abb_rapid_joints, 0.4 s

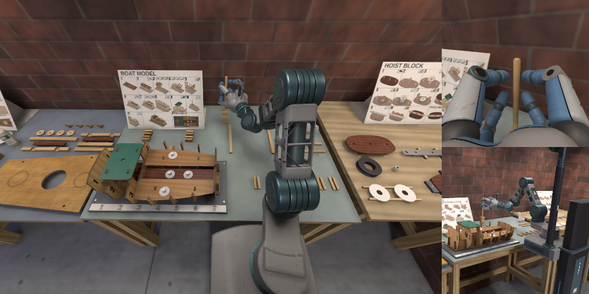R joints 10 -13 30 128 -43 -61 96, 757 138 187, 93 38 0, 27 -65 -71, 37, tips 0 -28 158, 29 0 158, 0 28 157, -29 0 157. Torso joints 579. Base. Head 0 52. Camera 15 163 665, 62 0 -78, 0 -100 0
MoveAbsJ [9.9,-13.1,29.8,128.0,-42.9,-61.2,95.8], vmax, fine, tool0;
g_MoveTo 37.1;
Set_thumb [0.0,-28.0,157.5];
Set_index [28.6,0.0,157.6];
Set_middle [0.0,28.1,157.4];
Set_ring [-28.9,0.0,157.4];
Set_torso [579.0];
Set_base [0.0,0.0,0.0];
Set_head [0.0,51.5];

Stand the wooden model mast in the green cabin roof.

MoveAbsJ [9.9,-13.0,29.7,128.1,-42.8,-61.2,95.9], vmax, fine, tool0;
g_MoveTo 27.4;
Set_thumb [0.0,-23.0,157.5];
Set_index [23.6,0.0,157.6];
Set_middle [0.0,23.1,157.4];
Set_ring [-23.9,0.0,157.4];
Set_base [0.1,0.0,0.0];
